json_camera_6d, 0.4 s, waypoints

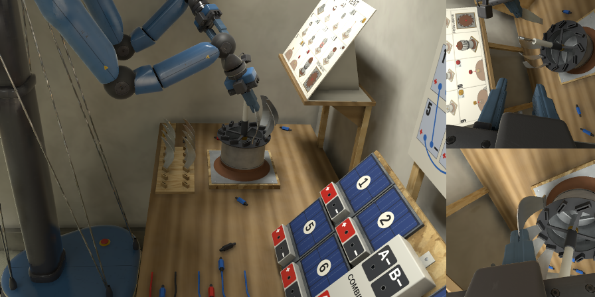R 101 -132 1439, 45 77 45, -87 27 41, 0. L -4 -388 1600, 53 82 -22, -53 52 67, 38. Base. Camera 893, 4 -87 -49
{"right": {"position": [0.101, -0.132, 1.439], "rotation": [-0.202, 0.575, -0.793, -0.870, 0.266, 0.415], "gripper": 0.000}, "left": {"position": [-0.004, -0.388, 1.600], "rotation": [-0.661, 0.240, -0.711, -0.531, 0.520, 0.669], "gripper": 0.038}, "base": [0.000, 0.000, 0.000]}

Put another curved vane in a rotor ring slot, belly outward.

{"right": {"position": [0.122, -0.150, 1.483], "rotation": [-0.229, 0.569, -0.790, -0.861, 0.261, 0.437], "gripper": 0.000}, "left": {"position": [-0.004, -0.388, 1.600], "rotation": [-0.662, 0.239, -0.711, -0.531, 0.520, 0.669], "gripper": 0.038}, "base": [0.000, 0.000, 0.000]}
